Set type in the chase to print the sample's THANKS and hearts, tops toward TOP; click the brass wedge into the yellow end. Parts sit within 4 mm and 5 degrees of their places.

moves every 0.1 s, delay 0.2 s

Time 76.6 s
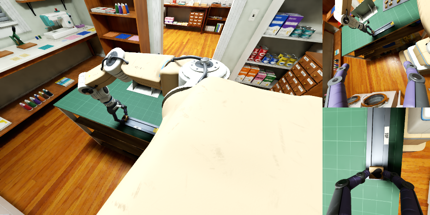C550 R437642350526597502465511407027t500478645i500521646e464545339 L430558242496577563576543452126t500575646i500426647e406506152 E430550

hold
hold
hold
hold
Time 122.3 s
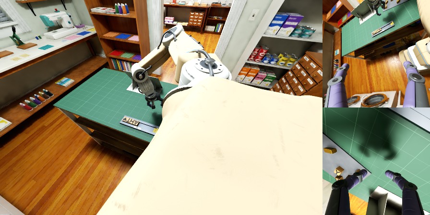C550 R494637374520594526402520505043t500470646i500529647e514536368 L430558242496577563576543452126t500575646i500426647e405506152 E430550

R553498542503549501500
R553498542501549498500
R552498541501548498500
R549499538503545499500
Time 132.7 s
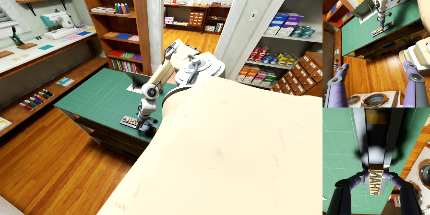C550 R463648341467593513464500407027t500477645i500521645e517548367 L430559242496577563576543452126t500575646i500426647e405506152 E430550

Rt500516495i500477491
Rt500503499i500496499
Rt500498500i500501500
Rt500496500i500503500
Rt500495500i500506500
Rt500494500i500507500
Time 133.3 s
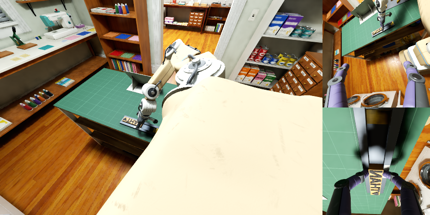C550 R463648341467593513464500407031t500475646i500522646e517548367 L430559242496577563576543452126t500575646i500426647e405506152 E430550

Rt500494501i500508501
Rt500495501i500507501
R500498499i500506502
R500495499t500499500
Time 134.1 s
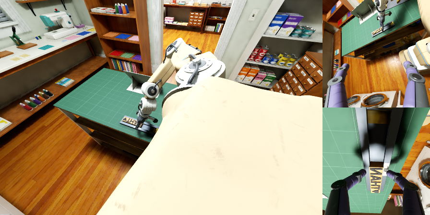C550 R463645341467593513464500407048t500468646i500533647e518547367 L430559242496577563576543452126t500575646i500426647e405506152 E430550

R524480522502512498500
R534488533503518497500
R541495541503522496500
R547498547502524496500
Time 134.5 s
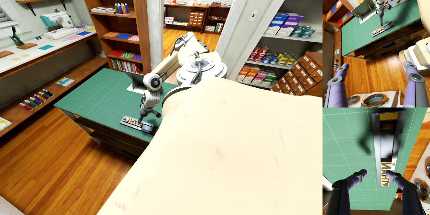C550 R471637349470594518452502412044t500469646i500530647e526541368 L430559242496577563576543452126t500575646i500426647e405506152 E430550

R550499549502526496500
R550499549501525498500e537491488
R551499550501525500500e539492486
R550499549501524502500e536494484
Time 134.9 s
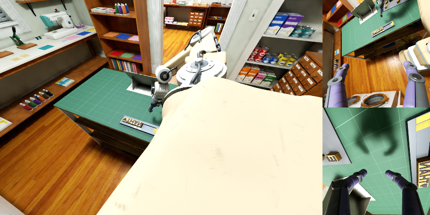C550 R490637369484594529425507434044t500469646i500530647e541537365 L430558242496577563576543452126t500575646i500426647e405506152 E430550

R549500549501524504500
R547504547501523505500
R544506542500521504500
R535507533500516503500
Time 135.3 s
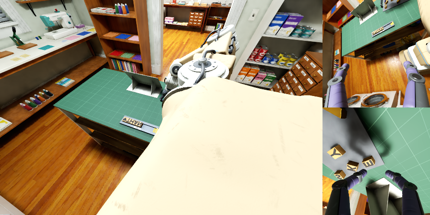C550 R511638390491594533407504464044t500469646i500530647e556534359 L429558242496577563576543452126t500575646i500426647e405507151 E430550

R524507523501511502500
R512505512501506501500
R506503505501503500500
hold
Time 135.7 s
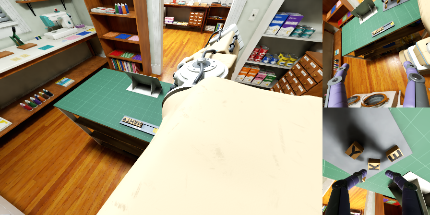C550 R524641403494594535401500484044t500469646i500530647e558533357 L429558242496577563576543452126t500575646i500426647e405507151 E430550

hold
hold
hold
hold
hold
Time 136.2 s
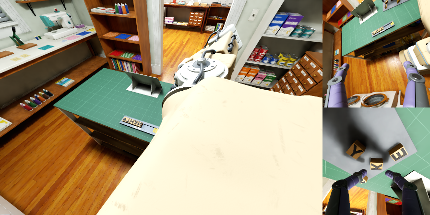C550 R525642404495593535401500486044t500469646i500530647e558533358 L429558242496577563576543452126t500575646i500426647e405507151 E430550

R500498498
hold
R500498499
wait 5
R501501499
R501505499500501500500
R500509499
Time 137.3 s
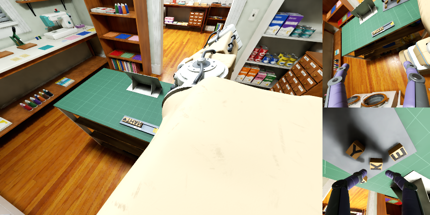C550 R524642404495593535401500486044t500469646i500530647e558533358 L429558242496577563576543452126t500575646i500426647e405507151 E430550

R500512499
R501510499
R501507498
hold
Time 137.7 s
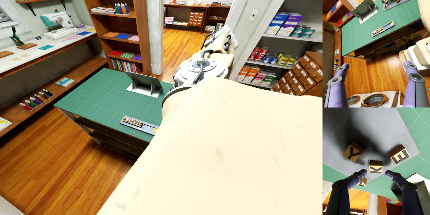C550 R524645404496594535401500486044t500469646i500530647e554535360 L429558242496577563576543452126t500575646i500426647e405507151 E430550

hold
hold
Rt500512500i500488500
Rt500507498i500489497
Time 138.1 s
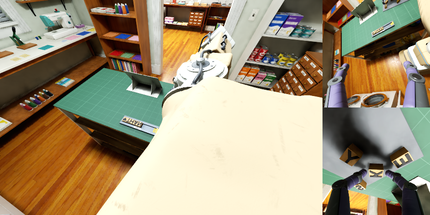C550 R524648404496594535401500486044t500469646i500530647e552535360 L429558242496577563576543452126t500575646i500426647e405507151 E430550

Rt500504500i500495500
Rt500505499i500493498
Rt500516495i500480493
Rt500525490i500466484
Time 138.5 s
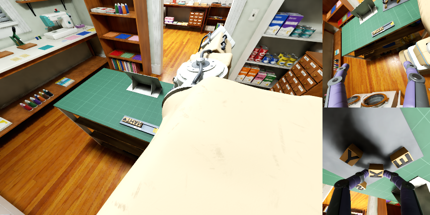C550 R524648404496594535401500486032t500475646i500523647e552535360 L429558242496577563576543452126t500575646i500426647e405507151 E430550

Rt500527488i500461480
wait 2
R500495499
R500490499
R499482497500499500500
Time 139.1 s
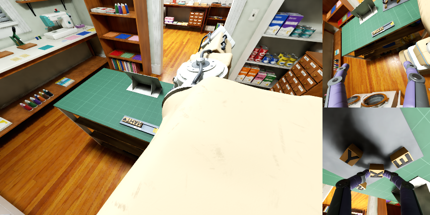C550 R524648404496594535401500486027t500478645i500522646e552535360 L429558242496577563576543452126t500575646i500426647e405507151 E430550

R497477494500498500500
R491476486500494499500
R483479477501490497500
R473486466501485495500
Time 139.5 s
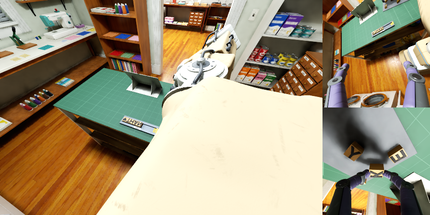C550 R524642403495594535401500485027t500478645i500522646e557533358 L429558242496577563576543452126t500575646i500426647e405507151 E430550

R465493456500481494500
R458497449500478494500
R456499446499476495500
R456499445499475496500
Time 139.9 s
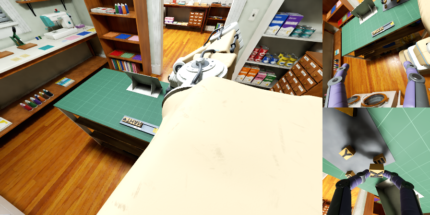C550 R513637390494594535406506465027t500478645i500522646e557532358 L429558242496577563576543452126t500575646i500426647e405507151 E430550

R457499445500475497500
R457499445501475499500
R457499446501475501500
R459502447501476502500
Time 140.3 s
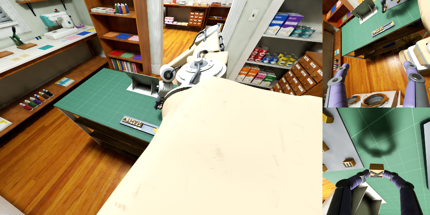C550 R495637368488594531425512435027t500478645i500522646e543536364 L429558242496577563576543452126t500575646i500426647e405506151 E430550

R463506451501478502500
R469508459501481502500e451517498
R478507471501486501500e464513496
R487505483500492501500e480508497
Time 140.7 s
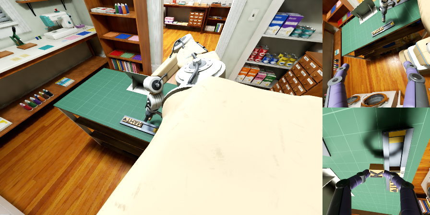C550 R477638346476593527451512414027t500478645i500522646e522545367 L430558242496577563576543452126t500575646i500426647e405506152 E430550

R495504490500496500500e490505499
R499501496
R500499498
hold
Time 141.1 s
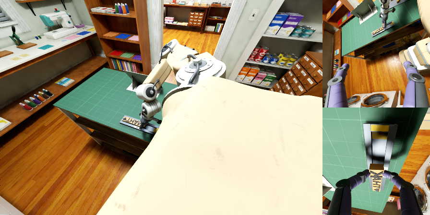C550 R470641338471593524464513408027t500478645i500522646e512548366 L430558242496577563576543452126t500575646i500426647e406506152 E430550

hold
hold
hold
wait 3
R501501499
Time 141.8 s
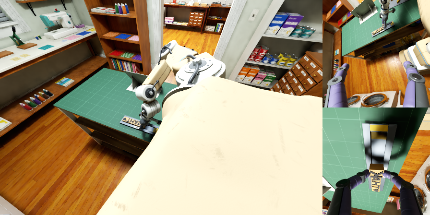C550 R470641338471593524464513408027t500478645i500522646e511548366 L430558242496577563576543452126t500575646i500426647e405506152 E430550

R502503500500499501500
R502504500
R501504500
R501504499
R500504499
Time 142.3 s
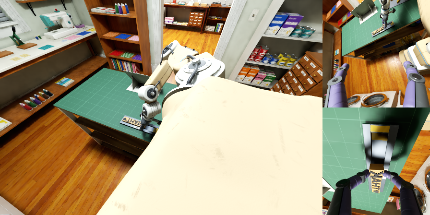C550 R470643338471593524464512407027t500478645i500522646e514549366 L430558242496577563576543452126t500575646i500426647e405506152 E430550

R500504499
R500502497
R500500496
R500500497497500501500
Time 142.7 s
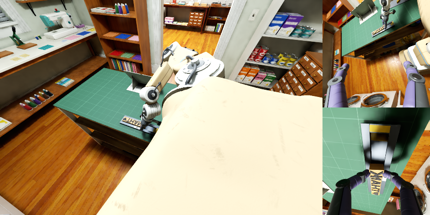C550 R470645338471593524465512407027t500478645i500522646e514550366 L430558242496577563576543452126t500575646i500426647e405506152 E430550

R500500499494500502500
R501501500492500503500
R500502501492500503500
R499502501495500503500
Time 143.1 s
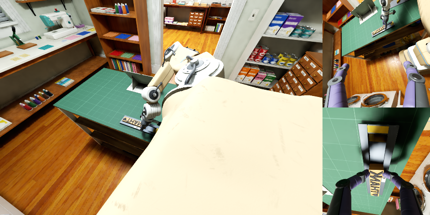C550 R470646338470593520464509407027t500478645i500522646e517549366 L430558242496577563576543452126t500575646i500426647e405506152 E430550

R499502501
hold
hold
hold
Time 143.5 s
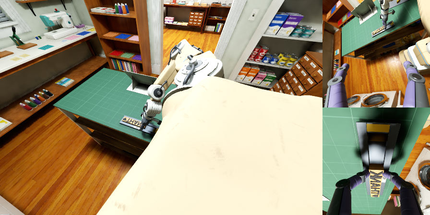C550 R469648339467593513464500407027t500478645i500522646e523548367 L430558242496577563576543452126t500575646i500426647e405506151 E430550

hold
hold
R501499499
R502499499
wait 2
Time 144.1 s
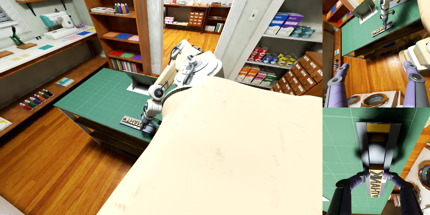C550 R470648339466593513464500407027t500478645i500522646e524548367 L430558242496577563576543452126t500575646i500426647e405506152 E430550

hold
Rt500515495i500478492
Rt500501500i500498500
Rt500498500i500502500
Rt500496500i500504500
R500500499t500494500i500506500
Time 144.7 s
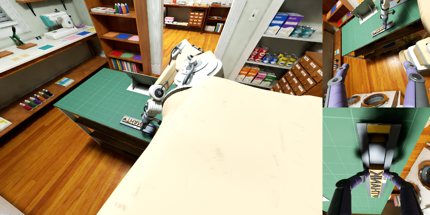C550 R470648339466593513464500407028t500477646i500522646e524548367 L430558242496577563576543452126t500575646i500426647e405506152 E430550

Rt500494500i500507500
Rt500494500i500507500
Ri500507500
R501498499i500506501
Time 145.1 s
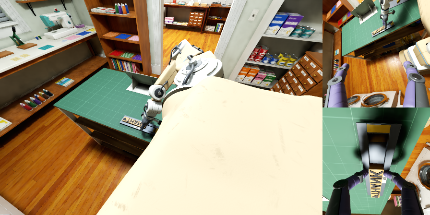C550 R470648339466593513464500407037t500472646i500526646e524548367 L430558242496577563576543452126t500575646i500426647e405506152 E430550

R501494499t500501500
R501487499
R502481500501500499500i500498500
R504477504503499499500i500497500
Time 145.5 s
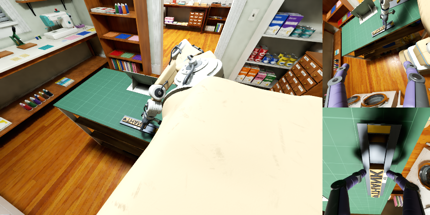C550 R470647339466593513464500407048t500468646i500533647e524548367 L430558242496577563576543452126t500575646i500426647e405506152 E430550

R509477511505497497500
R516482520508495495500i500498500
R524490530512492491500
R531496539513489487500i500499500
